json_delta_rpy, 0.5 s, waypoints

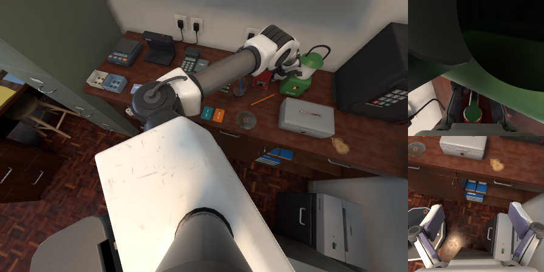R 509 -328 321, 46 62 -63, 83 -55 7, 96. L 777 413 44, 34 36 -87, -61 -61 -49, 17. Camera 85 48 707, 17 32 -93, 88 -47 -1

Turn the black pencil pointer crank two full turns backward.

{"right": {"position": {"x": -2.7, "y": -0.7, "z": 0.0}, "rotation": {"roll": 0.0, "pitch": -0.1, "yaw": 0.0}}, "left": {"position": {"x": 16.6, "y": 18.4, "z": 42.0}, "rotation": {"roll": -0.1, "pitch": -0.7, "yaw": 0.0}, "grip": 0.15}}
